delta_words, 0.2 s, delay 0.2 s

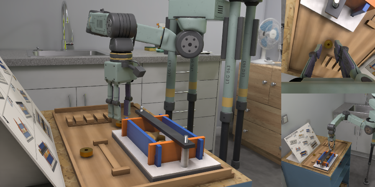R -52 242 822, 0 100 0, -68 0 -74, 38. Base. Camera 1095, 0 22 98, 100 -2 0

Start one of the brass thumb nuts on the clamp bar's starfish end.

R down 3 near 1 ccw 3 B500500500
